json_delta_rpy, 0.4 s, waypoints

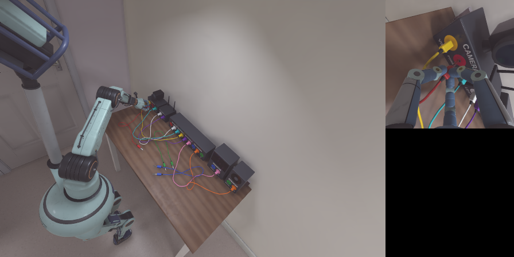R 609 441 859, 76 3 -65, 36 -85 38, 8, tips 0 -15 146, 6 3 142, -12 8 146. Base. Camera -31 -554 1889, 56 41 -72, 72 -67 18

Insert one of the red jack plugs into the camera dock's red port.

{"arm": {"position": {"x": 4.3, "y": -0.8, "z": 0.2}, "grip": 0.00, "thumb": {"thumb_x": -0.5, "thumb_y": 7.6, "thumb_z": -3.5}, "index": {"index_x": 0.3, "index_y": -0.2, "index_z": -0.6}, "middle": {"middle_x": 6.9, "middle_y": -10.1, "middle_z": -5.5}}, "base": {"forward": 0.2, "left": 0.0, "turn_left": 0.0}}
